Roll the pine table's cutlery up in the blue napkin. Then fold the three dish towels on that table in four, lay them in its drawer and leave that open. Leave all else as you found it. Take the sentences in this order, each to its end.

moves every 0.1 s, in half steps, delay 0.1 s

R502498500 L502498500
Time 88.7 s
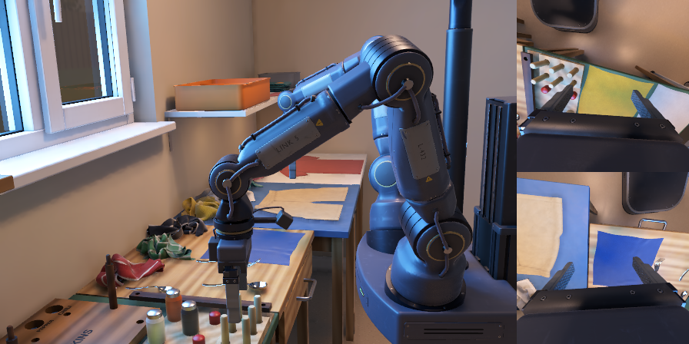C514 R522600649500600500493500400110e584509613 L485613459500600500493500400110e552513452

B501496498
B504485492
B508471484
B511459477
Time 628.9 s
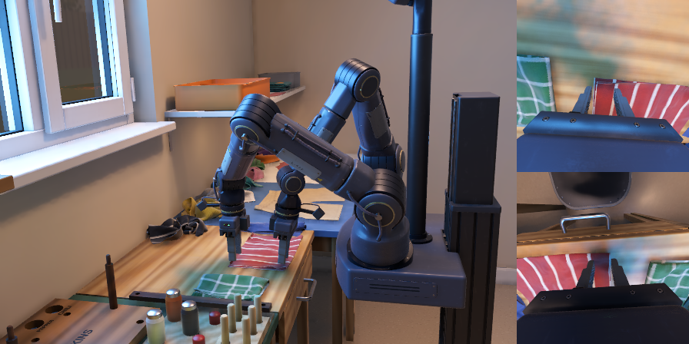C514 R510646583489599505476502403030e561523583 L476646593501600503525497597041e496540533

R500516500 L502516498
R500518500 L502518498
R500516500 L502516498
R500512500 L502512498
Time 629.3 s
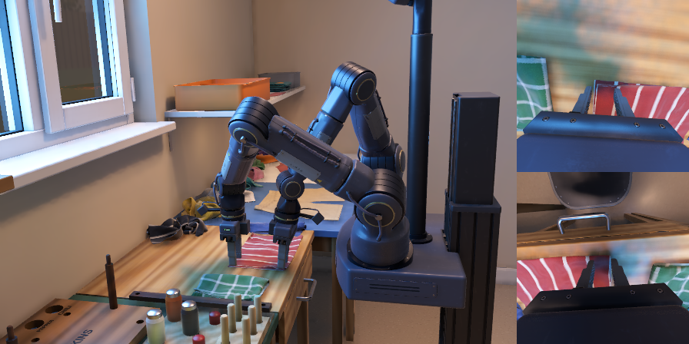C514 R510650583489599505476502403030e559525582 L477650592501600502525497597041e495542533

L502506498
hold
L502500500498500502500
hold
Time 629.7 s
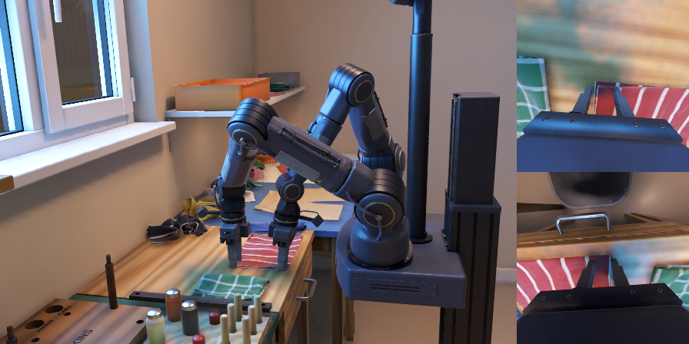C514 R510651583489599505476502403030e558526581 L477651592500600502524498597041e495542534

L504498502500500500500
R502500500
R500502500 L502502500
R500504500 L502506500
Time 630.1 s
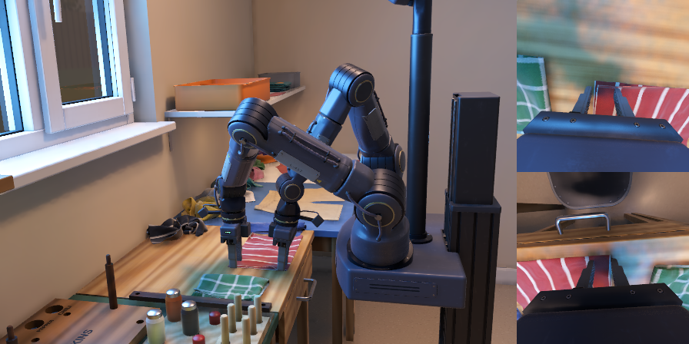C514 R509651583489599505476502403030e558526581 L477651592500600502524498597041e494542534

R502506500 L502508500
R502506502500500500497 L502508500500500500497
R502506502 L502508502
R502506504500502500493 L502508504498500500494
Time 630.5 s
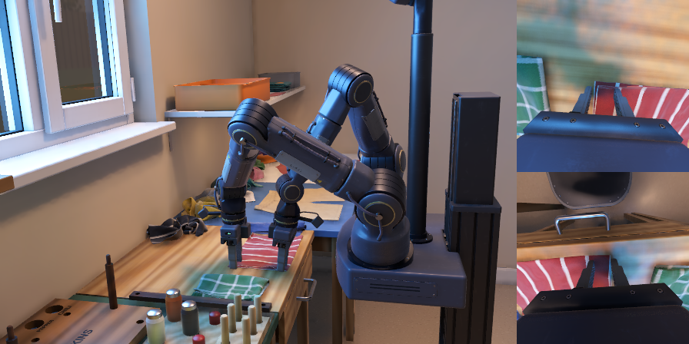C514 R509651583489599505476502403030e557526581 L477652592500600503524497597040e494542534

L504508504
R503506506 L502506502498500500493
R505506507502500500497 L504506504
R505506509502500500494 L504506502498500500497
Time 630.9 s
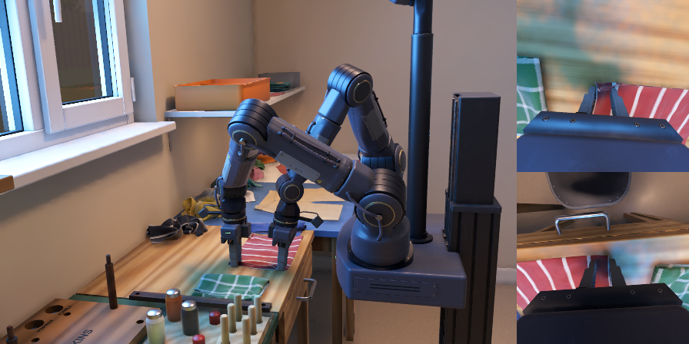C514 R509651583488599504475501403021e557526582 L477651593500600503525497597027e494543535

L504506504
R505504509500500500497 L504506502498500500497
L504506504
R503506506
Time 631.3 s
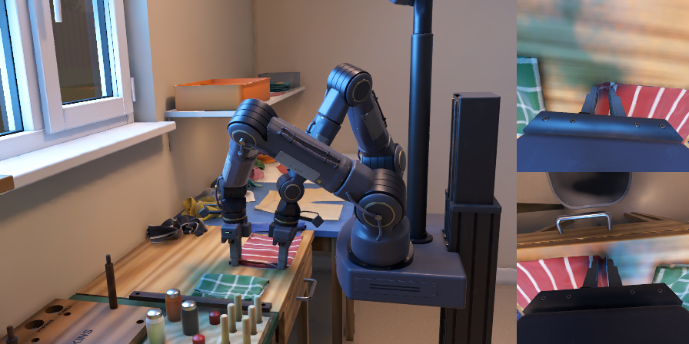C514 R510651584488599504475501403016e556526583 L477651594500600503525497597021e494543535

hold
R504506504502500498500
hold
L502506502498500500503
L502506502498500500503
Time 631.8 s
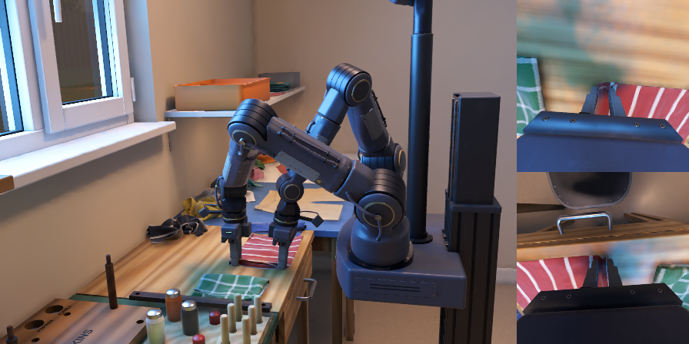C514 R510651584489599504475501403016e556526583 L477651594500600502525498597021e494543536

R503506506502500500497 L504506500498500500495
L504506502
R503504506502500500504 L504506504500500500490
L504506504
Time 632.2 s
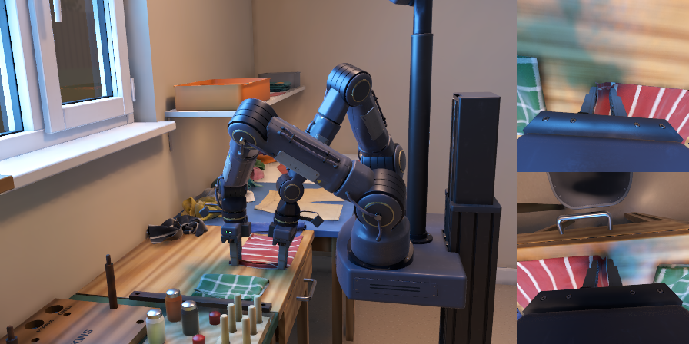C514 R509651584489599504475501403011e557526583 L477651595500600502525498597024e494543536

R504506504500500500490 L504506502498500500491
R505506507 L504506502498500500493
R505506509 L504506504498500498495
hold
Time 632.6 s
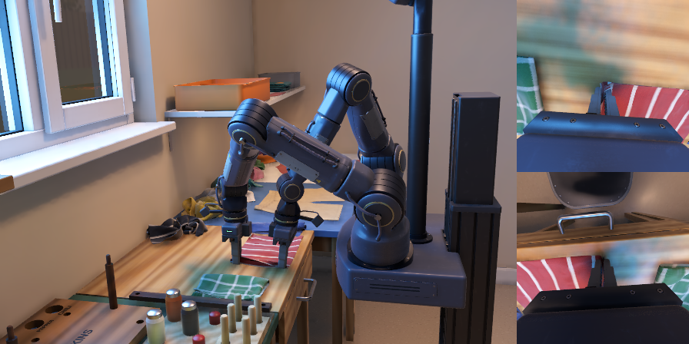C514 R510651585488599504475501403004e556525583 L477651595500600502525498597004e494543537

L504508504500500500500
hold
hold
R506494505 L504498502
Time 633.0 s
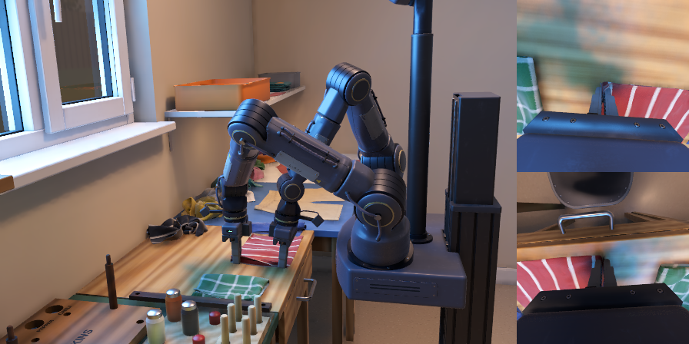C514 R510651585488599504475501403004e556525583 L477651596500600502525498597004e494543537

R506482505502500498500 L504486502
R505468507 L503470506
R507456509 L505456509498498500500
R508452515498500500500 L504454515
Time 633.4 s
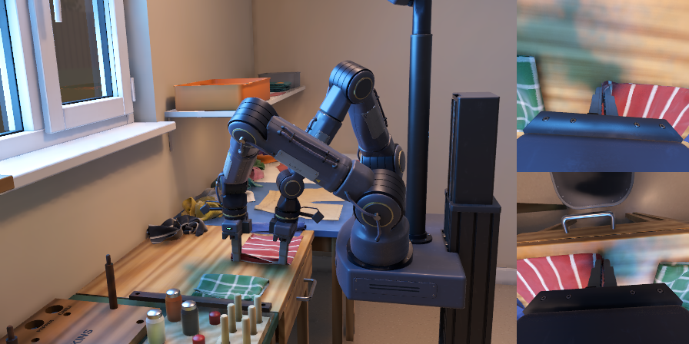C514 R510647587489599505475502403004e561522585 L478647597500600502525498597004e496540536

R506454519496500502500 L506458519496500500500
R507458525496500502500 L506462523
R509460529496500502500 L507462527494500501500
R510462533494500501500 L509466531494500503500
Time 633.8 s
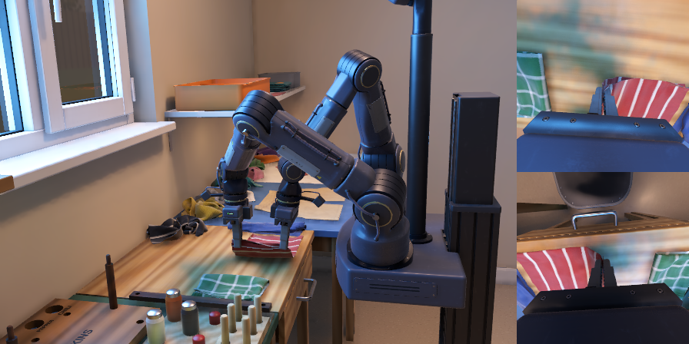C514 R511637591488599502475499403004e566515593 L479638601501600499524501597004e498537539

R512466536494500501500 L510468535494500503500
R512472538494500501500 L510474535494500501500
R512476542492500501500 L510478537492500501500
R513482546492500501500 L512484540492500503500
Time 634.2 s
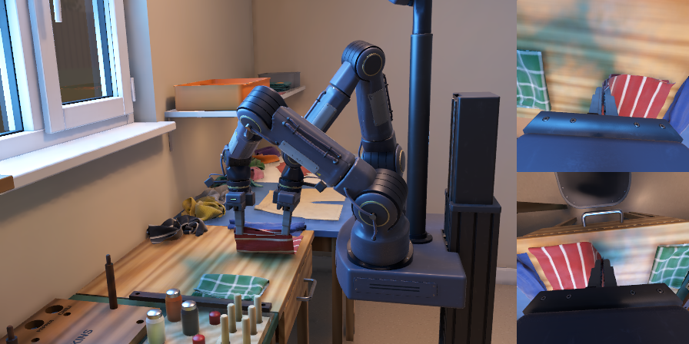C514 R514630599487599497475494403004e570509605 L481632608499600494524506597004e500536547

R513490546492500501500 L512490542492500503500
R513494546492500503500 L511494543492500503500
R513496548492500503500 L511496543490500503500
R515496548492500503500 L511498543490500503500
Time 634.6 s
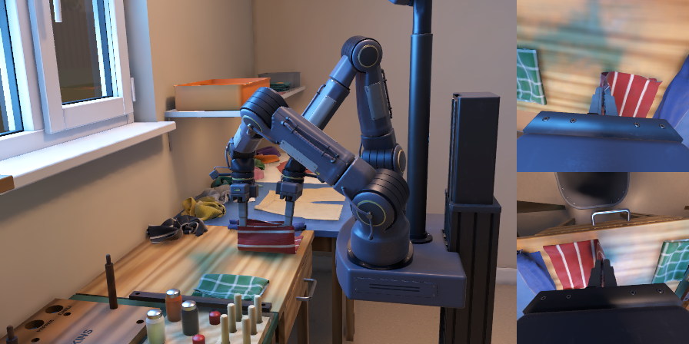C514 R516628609485598491476487404004e571506619 L483630617497599487524513596004e502539558

R515498548490500501500 L511500543492500503500
R513506546490500501500 L512506542492500503500
R512512542492500503500 L510512537492500503500
R514518540492500503500 L510518537492500503500
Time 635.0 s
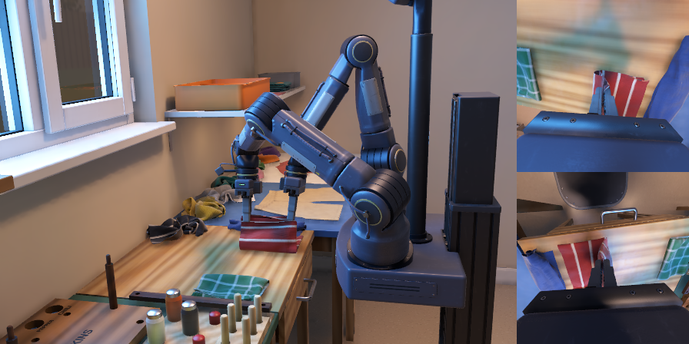C514 R519629620484597483476480405004e571506632 L485631627496598480524520595004e504544569

R514522540492500503500 L512522538492500503500
R512528538492500501500 L510524535492500503500
R510530535492500501500 L509526531492500503500
R510534533492502501500 L507532529492500503500
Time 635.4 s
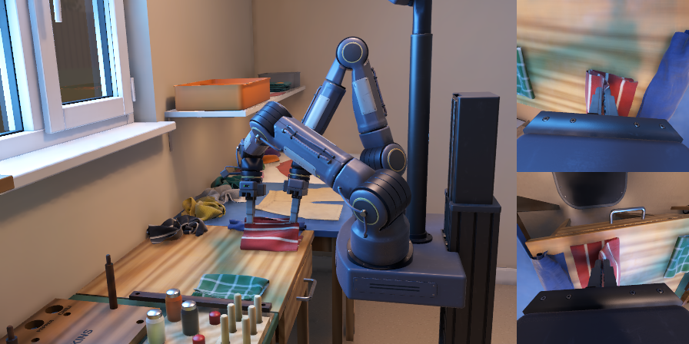C514 R521634628482596477477473406004e566508645 L488636635494596474523527593004e507551581

R509534527492502501500 L508532523492500503500
R508530519494500501500 L506528517
R507522513 L505520511498502502500
R504510504498500502500 L502508504
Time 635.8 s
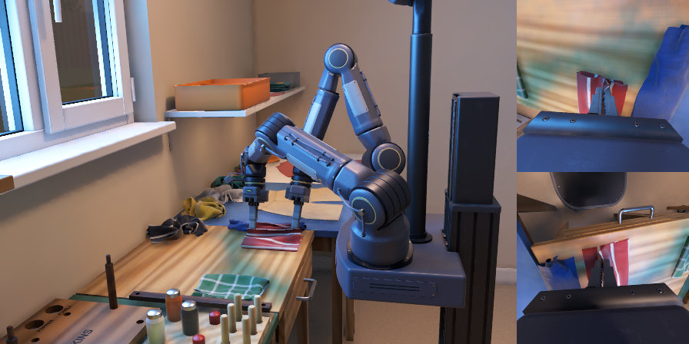C514 R522641634481594472476468408004e561513655 L489643640493595469523532592004e510558588

L502502500500500500500
R502498498500500500500
L500498498
hold
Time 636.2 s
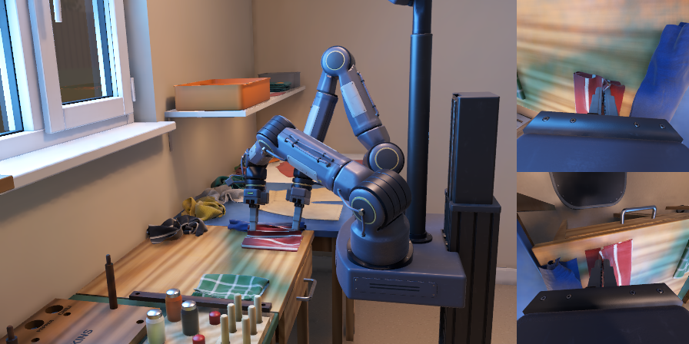C514 R523642635481594472477468408004e561513656 L489644641492595468523532592004e510559588

hold
hold
R501500494 L500498496
R499502490 L499500494498500502500
R498504486498500500500 L497502490
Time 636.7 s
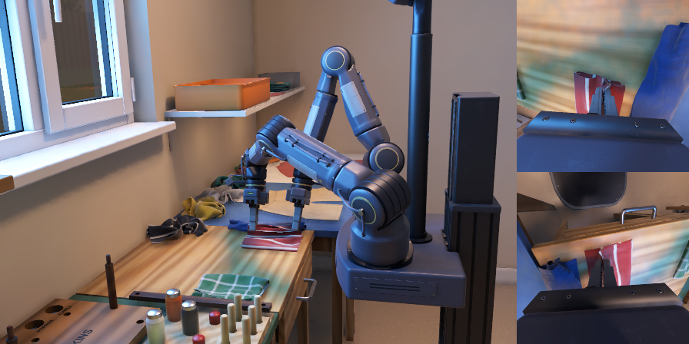C514 R522642634481594472477468408004e560514656 L489643640492594468523533592004e510559588

R498506486496500502500 L499504490498500502500
R499510490 L499506492
R500514496 L502510498
R502516500 L502512500
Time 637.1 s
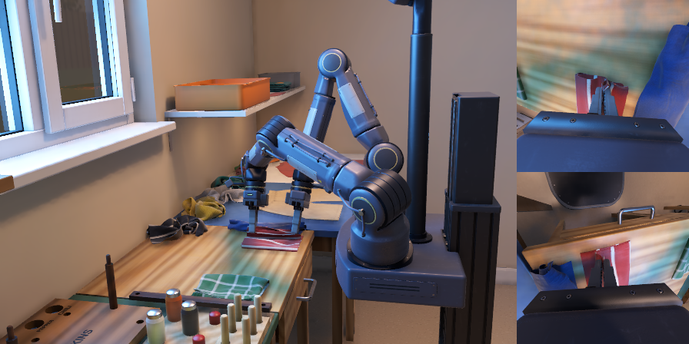C514 R522645632480593470477466409004e558516660 L489645639492594467523534591004e510559588

R504514504 L502512502
R504510504 L502510502
R504508504 L502506502
hold
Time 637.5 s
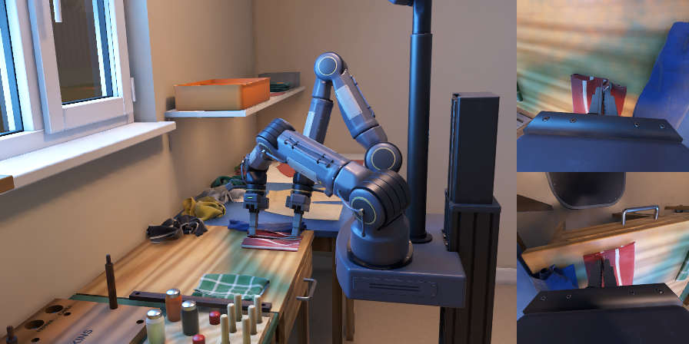C514 R522648633480593470477466409004e556519663 L489648640492594467523534591004e510561589

hold
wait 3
R502498496 L500498496
hold
R500500496
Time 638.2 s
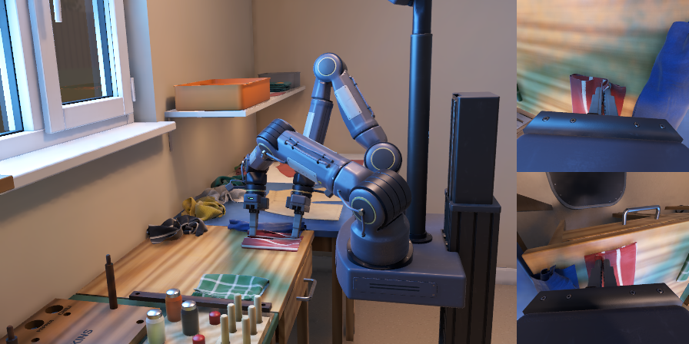C514 R522648633480593470477466409004e556519663 L489648640492594467523534591004e510561589

hold
hold
R502498498
L500498498
R504498502 L500498500
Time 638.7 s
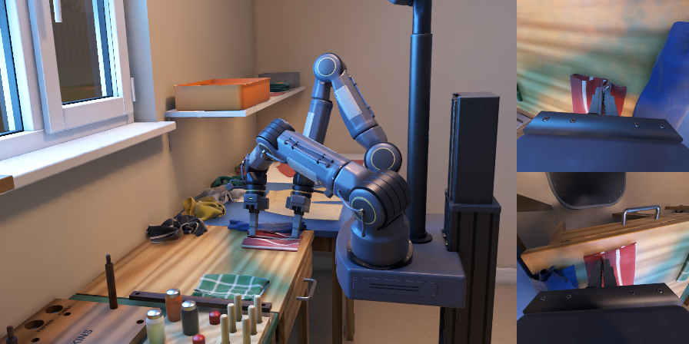C514 R522648633480593470477466409004e556519663 L489648640492594467523534591004e510561589

R505498509 L502498502
R507500513 L504500504
R507500513 L503500506500502500500
R505498511e500498496 L502500504
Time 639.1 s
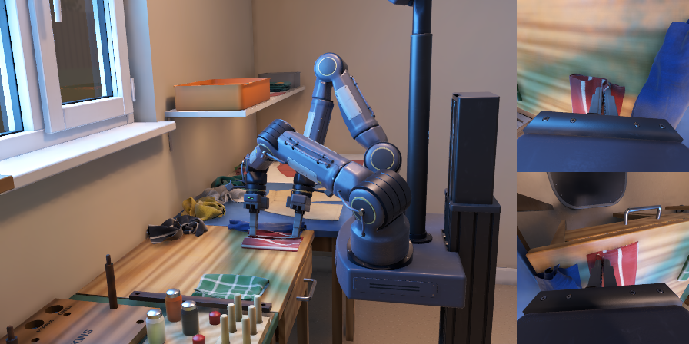C514 R523648636480593470477466409004e557519665 L489648641492594467523534591004e510562590

R503498508 L502500502
R502500502
hold
L500498498
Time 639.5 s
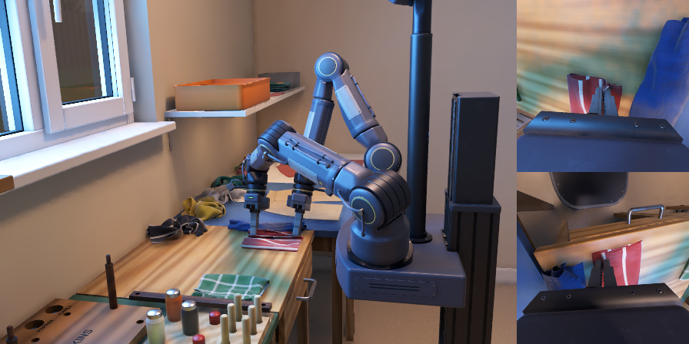C514 R523648637480593470477466409004e557518664 L489648642492594467524534591004e511562591

hold
R502498498500500500510 L500498498500500500513
R502496498 L500496498
R502496496 L500494498
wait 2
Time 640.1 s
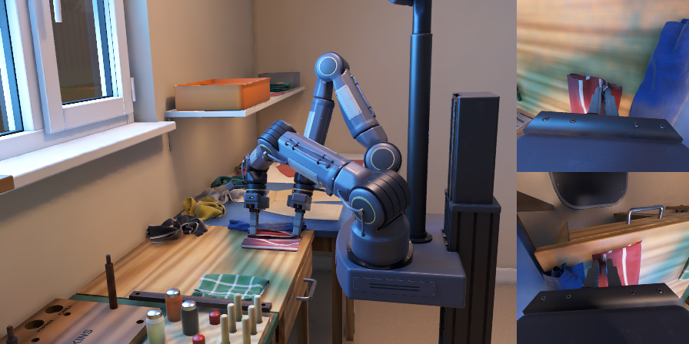C514 R523647637480593470477466409014e557518664 L489647642492594467523534591016e511562591

hold
hold
hold
hold
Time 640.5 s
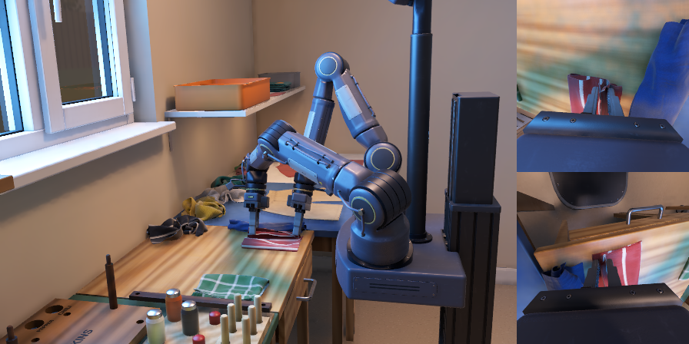C514 R523647637480593470477466409014e557518664 L489647642492594467524534591017e511562591

R502500502502500498500 L504500502502498500500
R502500504506500499500 L505502509506498501500
R503502508510500497500 L507504513510500499500
R503502510514500498500 L506502515514500498500
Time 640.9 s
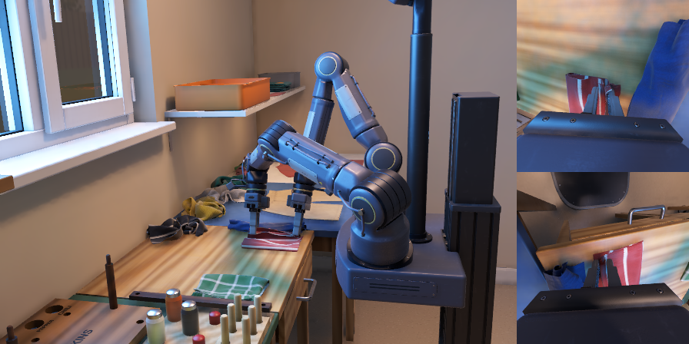C514 R523648638481594473477469408014e556517661 L490648643492595469523532592017e511562590

R503500510517500496500 L506500519519500496500
R505500509519500494500 L506498519519500496500
R505498509521500496500 L506498519519500496500
R503496510519500496500 L508498519519500494500
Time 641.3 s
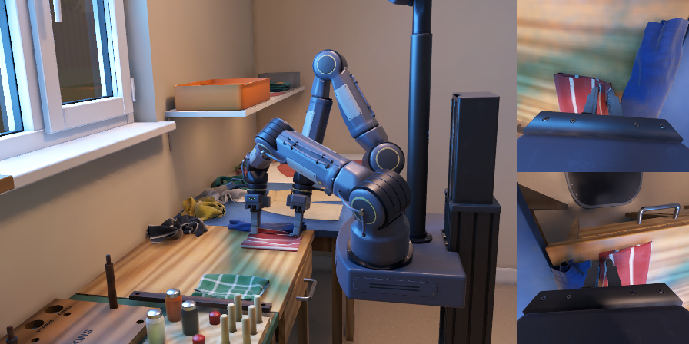C514 R524648640484598485476481405014e553515649 L491648648495598481524519595017e508560587

R505490511512500497500 L506490517515500496500
R505484511508500499500 L505484513508500499500
R505480509 L503480508504500500500
R502478504504500498500 L504478504504500498500
